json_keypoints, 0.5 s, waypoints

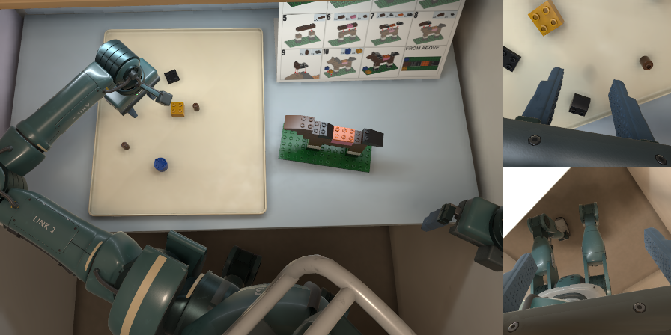R 316 -169 376, 0 0 -100, 0 -100 0, 110. L 364 492 114, 3 6 -100, -97 25 -1, 48. Base. Camera 112 84 1028, 24 12 -96, 45 -89 0
{"right": {"points": [315.7, -169.5, 496.0, 315.7, -104.4, 376.0, 315.7, -234.4, 375.9]}, "left": {"points": [360.9, 484.4, 233.4, 331.3, 500.1, 113.4, 396.6, 482.9, 114.0]}, "base": [0.0, 0.0, 0.000]}

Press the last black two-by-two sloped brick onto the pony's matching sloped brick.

{"right": {"points": [315.9, -169.5, 495.9, 315.9, -104.5, 375.9, 315.9, -234.5, 375.9]}, "left": {"points": [375.8, 590.6, 184.6, 346.1, 603.8, 64.3, 408.5, 578.0, 65.0]}}
